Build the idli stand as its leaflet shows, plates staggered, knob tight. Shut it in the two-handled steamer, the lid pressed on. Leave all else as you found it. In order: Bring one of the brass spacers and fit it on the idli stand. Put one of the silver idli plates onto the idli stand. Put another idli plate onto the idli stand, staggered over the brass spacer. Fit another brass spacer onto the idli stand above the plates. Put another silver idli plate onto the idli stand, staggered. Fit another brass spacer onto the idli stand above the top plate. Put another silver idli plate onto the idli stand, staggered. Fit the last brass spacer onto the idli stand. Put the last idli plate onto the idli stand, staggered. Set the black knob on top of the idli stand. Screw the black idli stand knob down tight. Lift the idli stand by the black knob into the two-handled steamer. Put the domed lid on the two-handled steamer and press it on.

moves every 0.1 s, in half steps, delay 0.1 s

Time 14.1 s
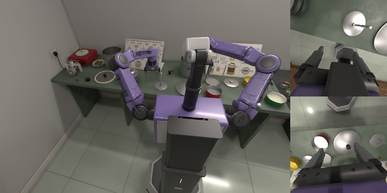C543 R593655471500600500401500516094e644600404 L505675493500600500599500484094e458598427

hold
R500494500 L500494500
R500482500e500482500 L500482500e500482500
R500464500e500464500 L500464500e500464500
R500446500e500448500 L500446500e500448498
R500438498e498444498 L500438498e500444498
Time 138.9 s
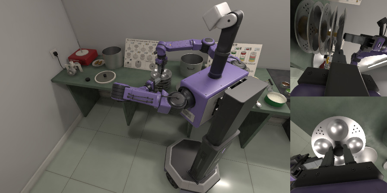C543 R525674512500600501581499558030e609621511 L519679493567500575500400500003e460622394

R500502500500636502500
R500502500500634502500
R500502500500634502500
R500502500500634502500
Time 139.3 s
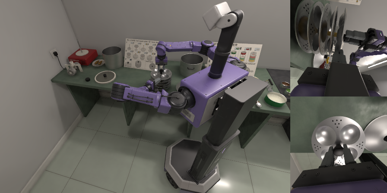C543 R525675512500600500599500483030e608625512 L519679493567500575500400500003e460622394

R500502500500634502500
R500502500500634502500
R500502500500634502500
R500502500500636500500
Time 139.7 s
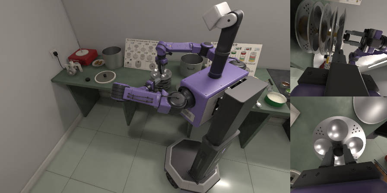C543 R525675512500600500557500418030e608629512 L519679493567500575500400500003e460622394

R500502500500632500500
R500502500500614500500
R500502500502590500500
R500502500502566500500
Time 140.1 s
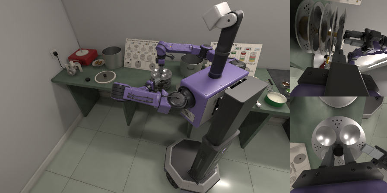C543 R525675512500600500485500401030e608633512 L519679493567500574500400500003e460622394

R500502500502546500500
R500502500500528500500
hold
hold
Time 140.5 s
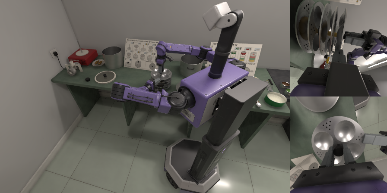C543 R525675512500600500456500410030e607634511 L519679493567500574500400500003e460622394

hold
R500502500502502500514
hold
R500500498
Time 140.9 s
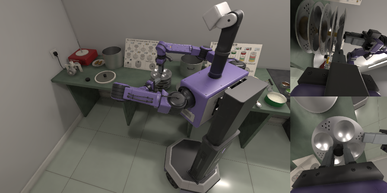C543 R525675512500600500453500412034e607635511 L519679493567500575500400500003e460622394

hold
R502496498500492500500
R502498500500456500500
R502498500500414500500
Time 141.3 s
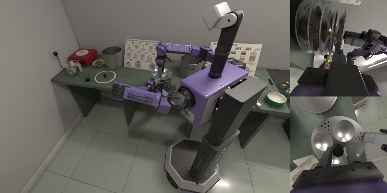C543 R525675512500600500453500412044e607635511 L519679493567500575500400500003e460622394

R500498500500382500500
R500500498500370500500
R500500498500368500500
R500500498500368500500
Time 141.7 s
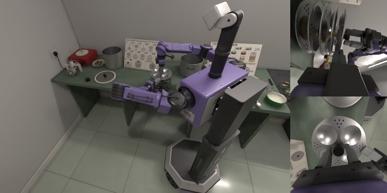C543 R525675512500600500500500400044e608631512 L519679493567500575500400500003e460622394

R500498500500366500500
R500498500500366500500
R502498500500366500500
R502498498500368500500
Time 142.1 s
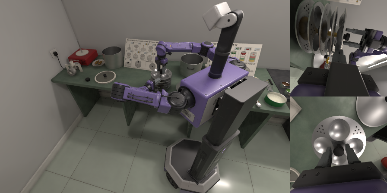C543 R525675512500600500578500437044e608627512 L519679493567500575500400500003e460622394

R502498498500368500500e500488500
R500498500500368500500
R500500500500368500500
R500500498500366500500
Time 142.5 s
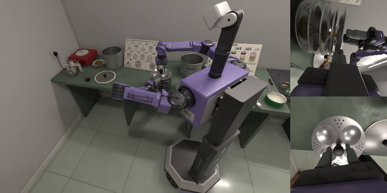C543 R525674512500600500599500511044e609624512 L519679493567500575500400500003e460621394

R500500498500366500500
R500498498500366500500
R500500500500368502500
R500498500500372502500
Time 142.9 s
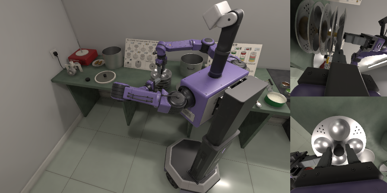C543 R525675512501600500562500578044e608620511 L519679493567500575500400500003e460621395

R502500500500390500500
R502498500500414500500
R500498498500448500500
R500500498500474500460
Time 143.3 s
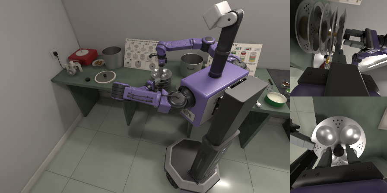C543 R525675512500600500499500600044e609617511 L519679493567500575500400500003e460621395

R500500498500492500460
R502502498500506500469
R502502498500544500500
R502502498500586500500
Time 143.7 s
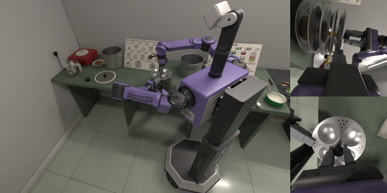C543 R525675512500600500489500599030e609617511 L519679493567500574500400500003e460621395

R502502500500618500500
R502502498500630500500
R502502498500634500500e500528504
R502502498500634500500
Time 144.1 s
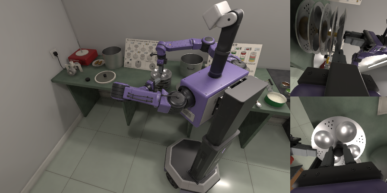C543 R525675512500600500544500590030e609619511 L519679493567500574500400500003e460621395

R500502498500634500500
R500502498500634502500
R500502498500634502500
R500502498500632502500
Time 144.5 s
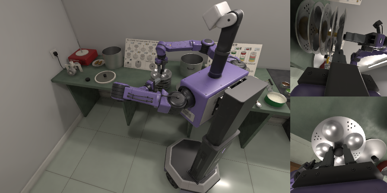C543 R525675512500600500594500534030e609623511 L519679493567501574500400500003e460621394

R500502498500614502500
R500502498500594500500
R500502500500568500500
R500502500500550500500
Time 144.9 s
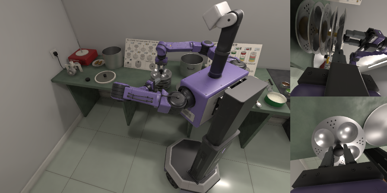C543 R525675512500600500595500468031e609626512 L519679493567501574500400500003e460621394

R500502500500530500500
hold
R500502500500508500500
hold
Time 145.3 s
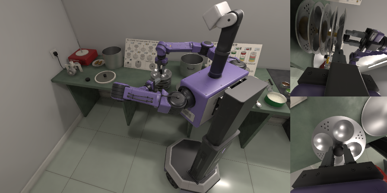C543 R525675512500600500586500449031e608626512 L519679493567500574500400500003e460621394

hold
L502498498500500500510
hold
hold
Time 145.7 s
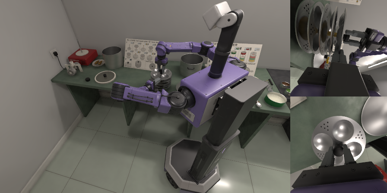C543 R525675512500600500586500448030e608626512 L519678493567500574500400500013e460621394

hold
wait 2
L498500498
L489500489
L479500477
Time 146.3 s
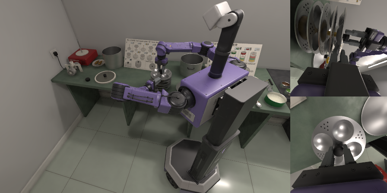C543 R525675512500600500586500448030e608627512 L519679492567500575500400500013e460621394

L471500468
L471498468
L480500478
hold
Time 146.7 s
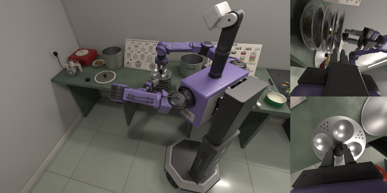C543 R525675512500600500586500448030e608627512 L515679488567500575500400500013e459620390

L498500498
hold
hold
R502488500
R504474502500500500500
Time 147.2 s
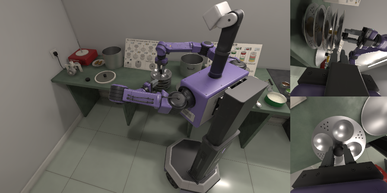C543 R525675512500600500585500448030e608627512 L514679487567500575500400500013e459620388

R511458509
R522440519
R539420529
R551412542
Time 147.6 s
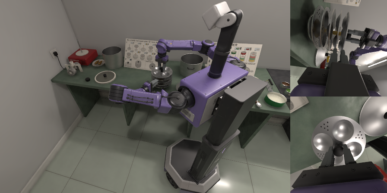C543 R527670514501600500586499448030e610624512 L514679487567500574500400501013e459620388

R560410551
R564416554
R564420554
R566420552
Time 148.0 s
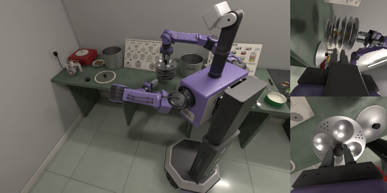C543 R537656523501600500586499448030e618616513 L514679487567501574500400501013e459620388

R568422554
R572424555
R574426555
R576430553
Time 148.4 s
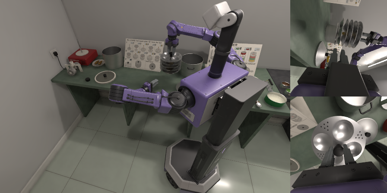C543 R548644533501600500586499448030e626610513 L514679487567500574500400500013e459620388

R578434554
R580438554
R584444552
R588450553
